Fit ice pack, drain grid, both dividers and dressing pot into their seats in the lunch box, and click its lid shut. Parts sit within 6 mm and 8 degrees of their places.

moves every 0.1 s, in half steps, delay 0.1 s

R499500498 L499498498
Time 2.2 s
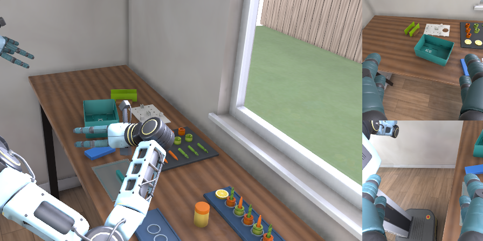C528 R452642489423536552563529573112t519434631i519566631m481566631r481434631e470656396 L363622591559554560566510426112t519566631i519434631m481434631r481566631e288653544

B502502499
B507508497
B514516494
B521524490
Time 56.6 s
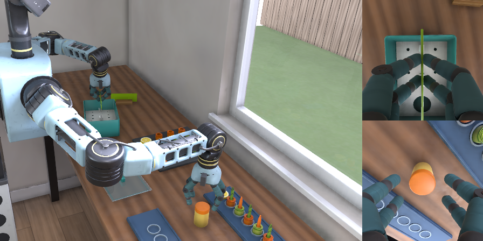C528 R530691485499600500596501473060t519462631i519538631m481538631r481462631e464635447 L423682643491593537597500523000t518506630i519493630m481494631r481506631e365634666

L498500501498500501500
hold
hold
L498504501
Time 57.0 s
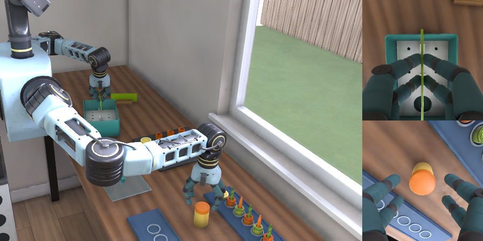C528 R530691485499600500596501473060t519462631i519538631m481538631r481462631e464635447 L423683642491593536597501523000t518506630i519493630m481494631r481506631e365634666

L496508502e502494499
L496520502e502492499
L496528502e504494498
L498540501
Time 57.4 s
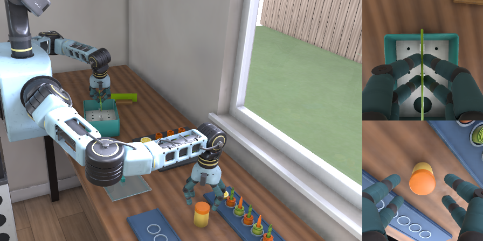C528 R530691485499600500596501473060t519462631i519538631m481538631r481462631e464635447 L423684643491593536597501523000t518506630i519493630m481494631r481506631e365634666

L498544501500500500500
L497544499
L497538499
L497532499
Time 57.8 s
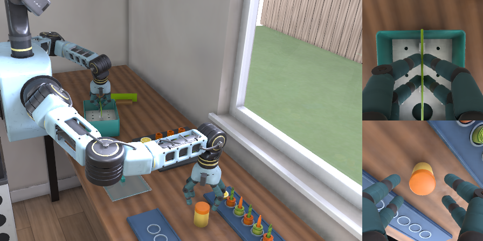C528 R530691485499600500596501473060t519462631i519538631m481538631r481462631e464635447 L423691643490593536597501523000t518506630i519493630m481494631r481506631e365635666

L497528499t500483490
L498524501
L497522499
L498514501
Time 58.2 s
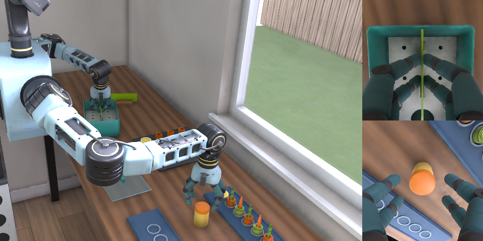C528 R530691485499600500596501473060t519462631i519538631m481538631r481462631e464634447 L423696643490593536597501523000t518506630i519493630m481494631r481506631e366637666

hold
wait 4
L496502502
hold
hold
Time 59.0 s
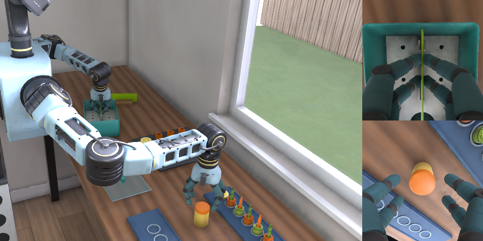C528 R530691485499600501596501473060t519462631i519538631m481538631r481462631e464635447 L423698643491593536597501523000t518506630i519493630m481494631r481506630e366638665

L498504501t500487493i500522487m500522487r500478487
Lt500495498i500508496m500508496r500492496
Lt500501500i500499500m500499500r500501500
L498502501t500503500i500497500m500497500r500503500
L496486502t500505500i500495500m500495500r500505500
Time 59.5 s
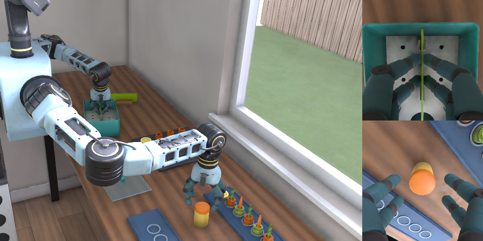C528 R530691484499600501596501473060t519462631i519538631m481538631r481462631e464635447 L423698643491593536597501523000t518507630i519492631m481492631r481507631e366638665

L496464502t500515500i500485500m500485500r500515500
L496434502498506496500i500487500
L497418504494512492500i500491500m500490500r500510500
L500424513491524487500m500496500
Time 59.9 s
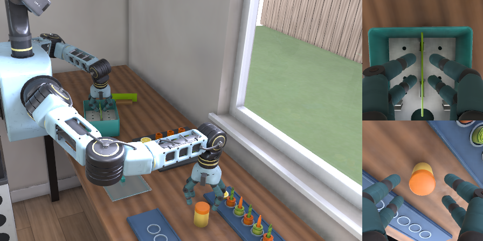C528 R530691485499600500596501473060t519462631i519538631m481538631r481462631e464635447 L423693643491593536597500523022t518519631i519481631m481481631r481519631e365636666

L504440525489532483500m500499500
L510462538490540480500
L511480544493544481500
L512494547497544481500
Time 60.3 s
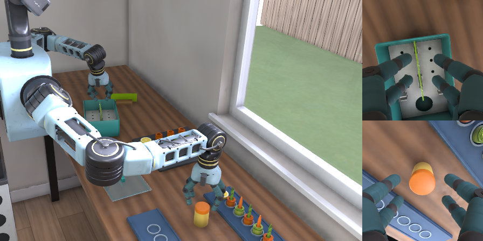C528 R530691485499600501596501473060t519462631i519538631m481538631r481462631e464635447 L425682646505595531600493506029t518523631i519478631m481477631r481523631e355630667

L513498549504546480500
L514500551507546483500
L515500553511546486500
L517502552514546493500
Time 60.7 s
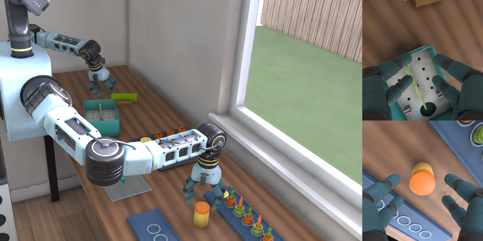C528 R530691485499600501596501473060t519462631i519538631m481538631r481462631e464635447 L428682654522594527596483480029t518523631i519477631m481477631r481523631e343628665

L518502554518544500500
L518502554517544507500
L519502555519544511500
L520502555518544513500
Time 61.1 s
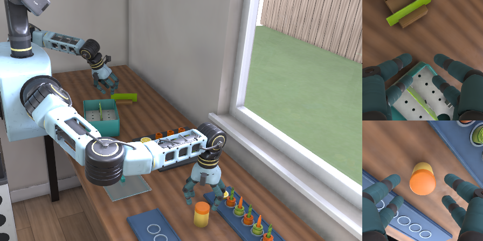C528 R530691485499600500596501473060t519462631i519538631m481538631r481462631e464635447 L431682663531591528588484454029t518523631i519477631m481477631r481523631e339627664

L520502553519544515500
L520500553516542519500
L520500553514542520500
L519500551509542522500
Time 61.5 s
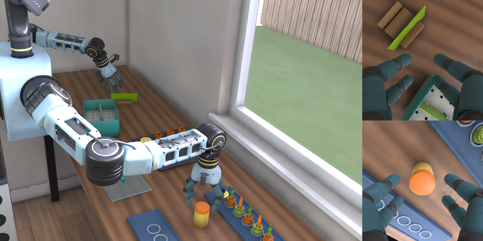C528 R530691485500600500596501473060t519462631i519538631m481538631r481462631e464635447 L435683673530591529574497433029t518523631i519477631m481477631r481523631e342628665

L518500549504540527500
L517500547499538530500
L518500545493538530500e560496508
L518500545489538528500e561498505
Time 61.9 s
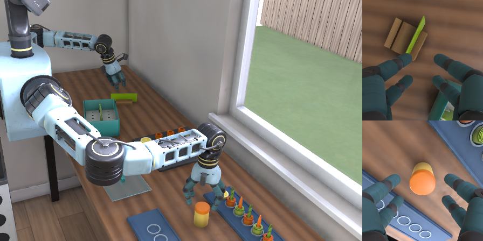C528 R530691485500600500596501473060t519462631i519538631m481538631r481462631e464635447 L438683681522594526555509417029t518523631i519477631m481477631r481523631e349629666

L518500545487538527500
L515504544484538526500
L514512542480536523500
L512528534478534520500
